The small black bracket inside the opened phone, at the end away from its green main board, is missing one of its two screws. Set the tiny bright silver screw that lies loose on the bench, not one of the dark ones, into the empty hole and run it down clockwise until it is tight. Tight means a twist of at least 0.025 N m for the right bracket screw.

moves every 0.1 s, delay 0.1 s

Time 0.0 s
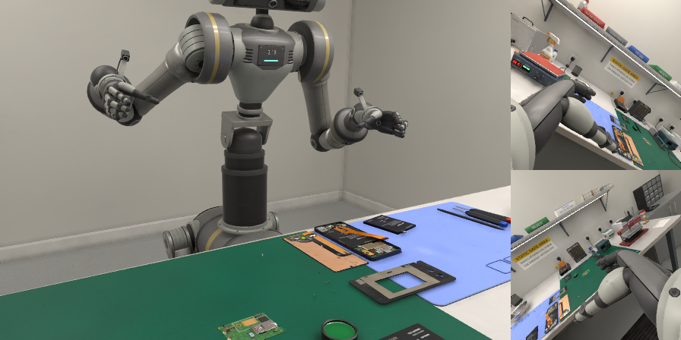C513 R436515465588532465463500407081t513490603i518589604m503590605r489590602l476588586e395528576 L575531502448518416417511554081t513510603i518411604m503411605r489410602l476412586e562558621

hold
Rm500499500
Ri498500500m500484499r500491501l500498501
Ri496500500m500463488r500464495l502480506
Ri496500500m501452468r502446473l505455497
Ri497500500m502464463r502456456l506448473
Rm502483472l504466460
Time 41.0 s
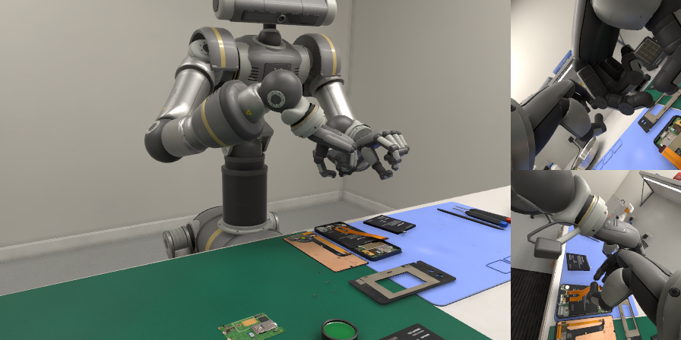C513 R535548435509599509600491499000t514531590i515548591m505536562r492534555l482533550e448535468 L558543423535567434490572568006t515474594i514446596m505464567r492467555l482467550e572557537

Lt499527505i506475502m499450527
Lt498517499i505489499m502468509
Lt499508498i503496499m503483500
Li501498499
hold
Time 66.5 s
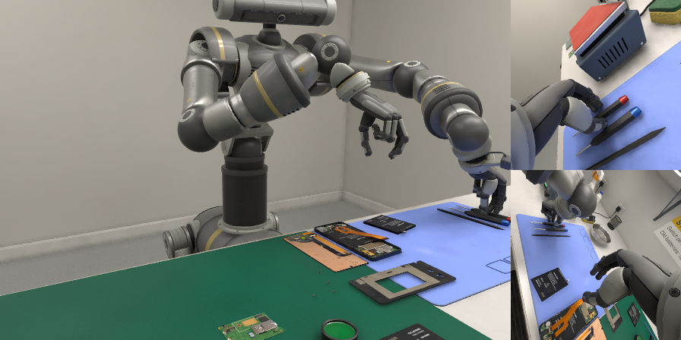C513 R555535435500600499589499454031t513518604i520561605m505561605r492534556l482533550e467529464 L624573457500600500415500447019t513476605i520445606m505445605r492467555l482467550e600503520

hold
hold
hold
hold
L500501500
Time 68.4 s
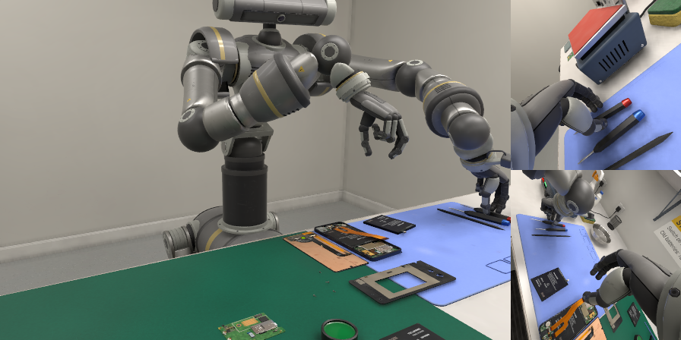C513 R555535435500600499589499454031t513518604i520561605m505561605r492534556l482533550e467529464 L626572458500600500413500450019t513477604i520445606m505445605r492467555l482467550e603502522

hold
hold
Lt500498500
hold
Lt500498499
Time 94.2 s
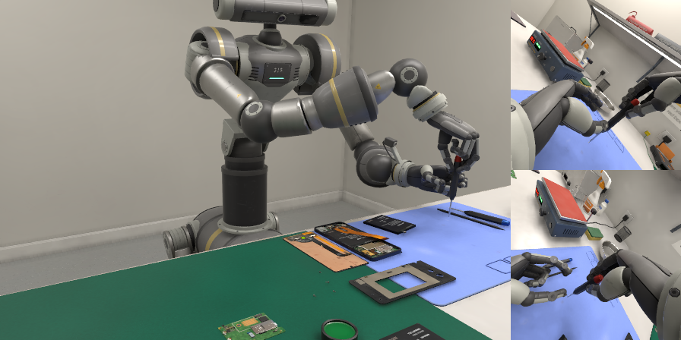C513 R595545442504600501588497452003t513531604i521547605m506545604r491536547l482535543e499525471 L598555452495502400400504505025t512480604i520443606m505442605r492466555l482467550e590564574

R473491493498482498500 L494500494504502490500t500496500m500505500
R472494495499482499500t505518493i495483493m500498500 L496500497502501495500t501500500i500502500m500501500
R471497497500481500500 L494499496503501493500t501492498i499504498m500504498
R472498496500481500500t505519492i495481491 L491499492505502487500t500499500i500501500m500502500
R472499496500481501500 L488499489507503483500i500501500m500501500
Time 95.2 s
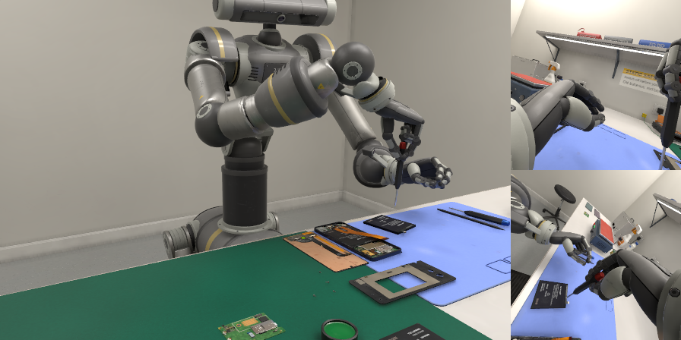C513 R563538437508600503597491523000t510536602i523545605m505542604r491536547l482535543e476526463 L587553446494525403416551519004t513469603i520453605m505452604r491466555l482467550e592562567

R472498496500482500500i495485494m500493496 L487499489507504483500
R472499497500481500500t505517492i495484493m501495497 L487499489507504483500e508491488
R472499497500481501500t504517492i495485494m501493496 L487499490507503483500e508491488
R472499497500482501500t504518492i493488495 L487499490507503483500e506491487
R474502498500482500500 L486500489507503483500
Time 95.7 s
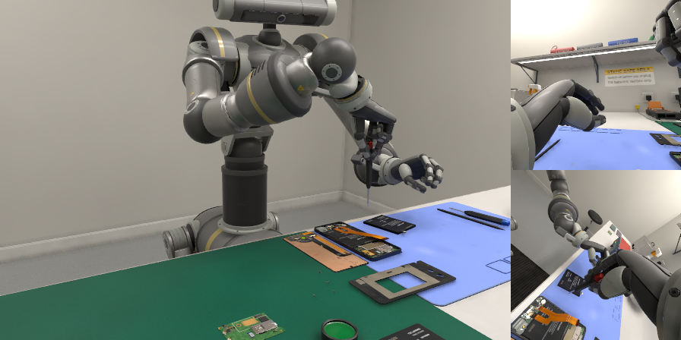C513 R548537435506600505583492555000t511536603i525544605m505541604r491536547l482535543e470523462 L580553440499539408438572531007t513470604i520451606m505451605r492466556l482467550e595558561

R476505499500482500500m498493496e493494497 L486499489507503483500
R480508500500483501500i493481493m499496499e493492496 L487499490507503483500
R484509500500485501500i494479492m499498499e493491496 L487499490507503483500
R487509501500487500500t501519491i495477491m500499500e493492496 L487500489507503483500
R489507501500489500500t500521490i497475490m500502501e494492497 L487499489507503483500
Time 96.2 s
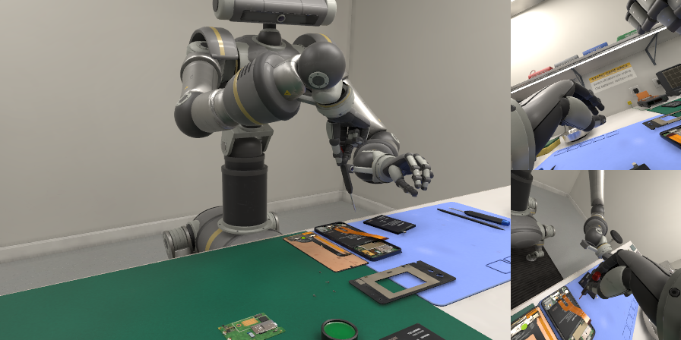C513 R536540435504600506562492578000t514534604i518551608m505535602r491536547l482535543e466520460 L573553435508549413466583544007t513471604i520451606m505451605r492466556l482467550e597553554

R493504500i495479491e496495498 L486499490508503484500
R498501500t500520491i494484494m500499500 L486500490508503484500
Rt503519492i494485494m499495497 L486500489507503483500
L486500488507503483500
L485501487507503484500e499486480
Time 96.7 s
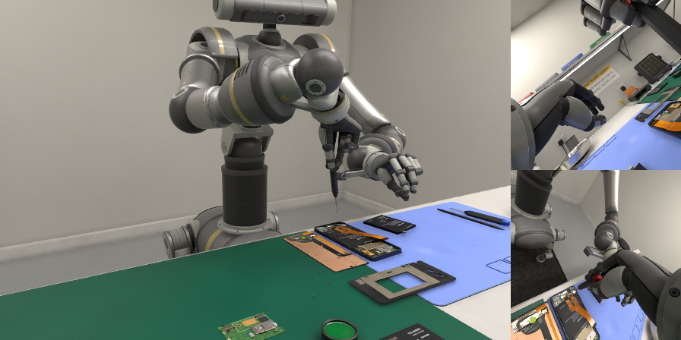C513 R533542435504600507554492584000t512535604i524546607m505538603r491536547l482535543e464518459 L567554430519555419492583555007t513471604i520451606m505451605r492466556l482467550e598548545

L483505485506503485500e495487479
L482510482504502490500
L482514480502501496500
L485514483
L488512486e486498486
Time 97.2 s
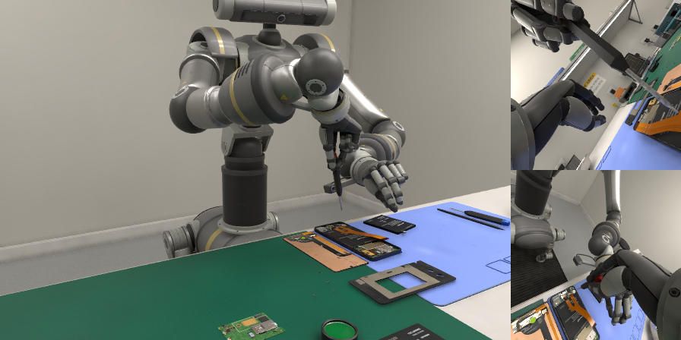C513 R533542435503600507554492584000t511536603i520546607m503537603r491536547l482535543e464518459 L557557421530557423515576563007t513471604i520451606m505451605r492466556l482467550e592544535

R500500500500499500500 L491509489500500500500
R500500500 L493507491
L496505496
hold
hold
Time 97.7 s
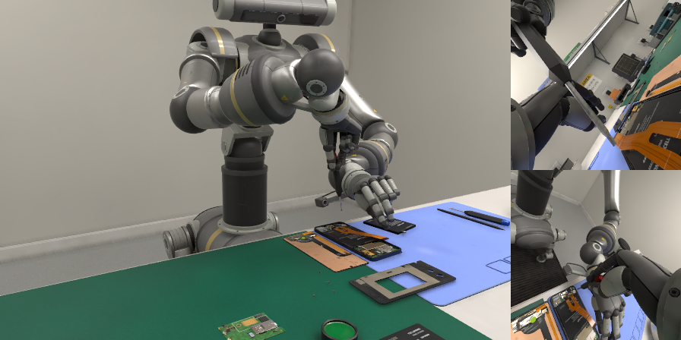C513 R533542435503600507553492584000t511536603i520546607m503537603r491536547l482535543e464518459 L552562415530557423515576563007t513471604i520451606m505451605r492466556l482467550e586544530

hold
L500500500
Rt503517492
hold
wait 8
R499498501500507501500 L504497509497499507500t500502500i500497500m500497500
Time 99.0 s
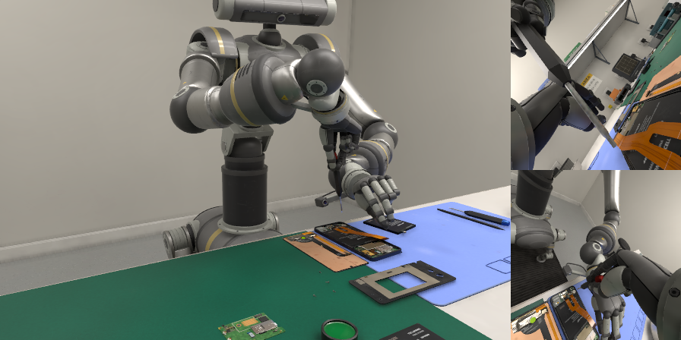C513 R533542435503600507553492584000t511536603i520546607m503537603r491536547l482535543e464518459 L552562415530557423515576563007t513471604i520451606m505451605r492466556l482467550e586544530

R499497501499514503500 L508494518494498515500t500506500i500494500m500494500
R499497501499517504500t502517492 L509493522493497518500t500509500i500491500m500491500
R500497500500517503500 L506492521492496518500t500509500i500491500m500491500e506512520
R500498498501517503500 L503493520492496518500
R501498498500516503500 L501493519492497518500
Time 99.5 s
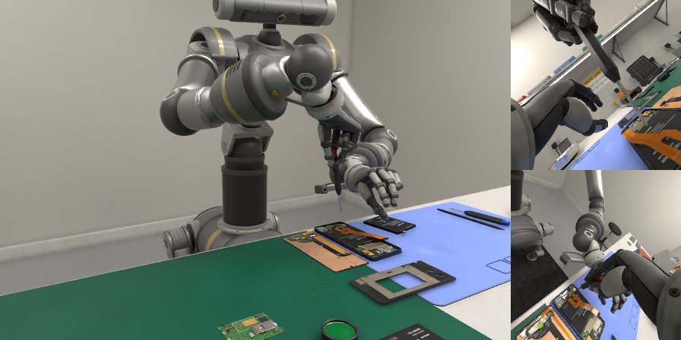C513 R533541436500600506573496568000t511536603i520546607m503538603r491536547l482535543e459519460 L555559425518555418490584554025t513479604i520442606m505442605r492466556l482467550e589549538

R502498498500516503500 L500494519493497518500
R502498497500516504500 L499494517493497518500t500501500
R502499497500516504500 L497495515493497517500e494512513
R503499496500517503500 L496495514492497517500e492511511
R504499496500517503500 L495495513492496518500e489511510
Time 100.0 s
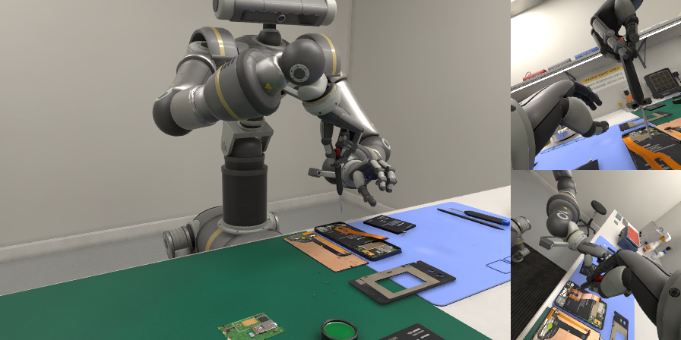C513 R534540434495600507590502543000t511536603i520546607m503538603r491536547l482535543e455520460 L554555434505548412459581542029t513481604i520440606m505440605r492466556l482467550e587556547

R504499496500516503500 L493495512493496518500
R504499497500516503500 L493496510493497518500
R505500497500517503500 L494496509492497518500
R506500497500516504500 L493496507492497517500
R506500497500516504500e500495498 L493497506493497517500e485508502
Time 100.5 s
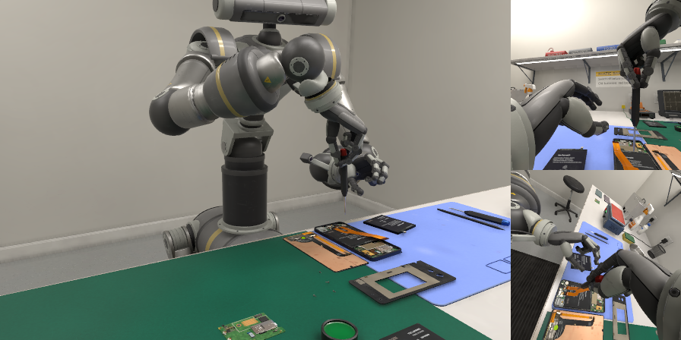C513 R536539432491599509599508513000t511536603i520546607m503538603r491536547l482535543e454519460 L551552439497535407431567528029t512481604i520440606m505440605r492466556l482467550e580563552

R507500498500516503500 L493497504493497518500e484507501
R507500498500516503500 L494498502493497518500e482507500
R508500499500516503500t501517492m502495497 L493498501493497518500e481506499
R508500500500516503500 L495499500493496518500e481505498
R507500501500510502500 L495499498492496518500e481504497
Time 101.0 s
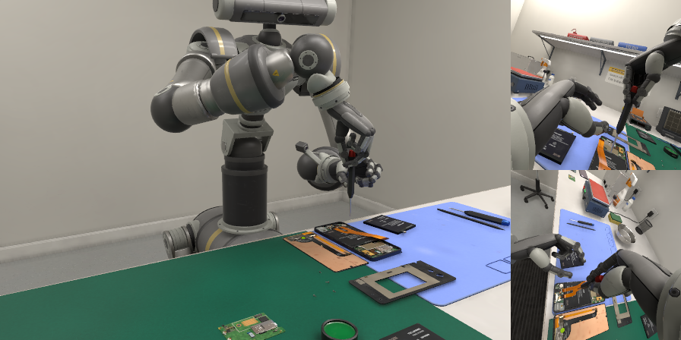C513 R540540431488598513597514483000t510536603i520546607m503538603r491536547l482535543e455518459 L547550441492521403411543516029t512481604i520440606m505440605r492466556l482467550e571567553

R505501502 L494499497492497517500
R505501503 L495499495493497517500
R505501504 L496500494493497518500
R504500503 L496500493493497518500
L497500493493497516500e490496490
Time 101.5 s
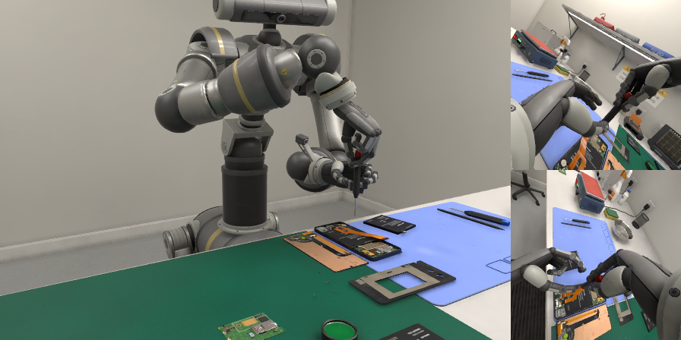C513 R542540433488598513596515477000t510536603i520546607m503538603r491536547l482535543e457518459 L545550438494505400401512507029t512481604i520440606m505440605r492466556l482467550e560568551

R500500500 L498499492496498510500e500494488
L499499492e505494488
L499500492e505494490
L500500493500500500500e505494491
Le503496495
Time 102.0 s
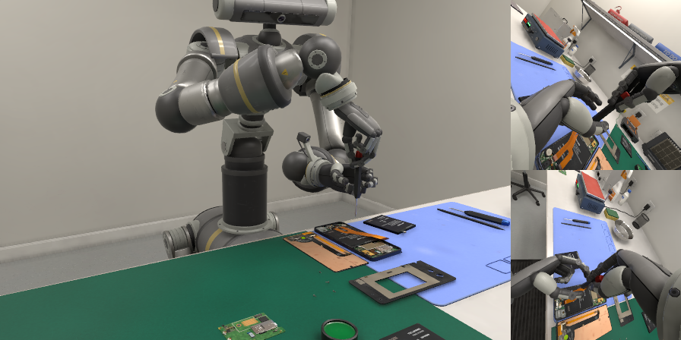C513 R543540433488598513596515477000t510536603i520546607m503538603r491536547l482535543e457518459 L544549434496500400400500504029t512481604i520440606m505440605r492466556l482467550e559566546

L500501499
hold
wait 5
Rt500516492
Lt500499500i500503500m500501500
Lt500495500i500506500m500505500
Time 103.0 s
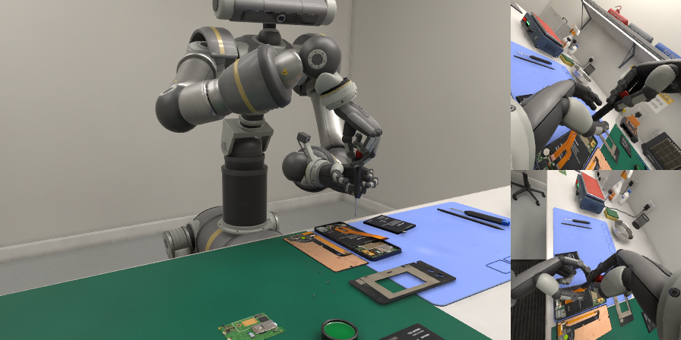C513 R543540433488598513596515477000t510536603i520546607m503538603r491536547l482535543e457518459 L544549434496500400400500504029t512481604i520440606m505440605r492466556l482467550e560565544

Li500506500
Lt500496500i500506500m500505500
Lt500496500i500506500m500505500
Li500506500m500505500
Lt500496500i500507500m500505500
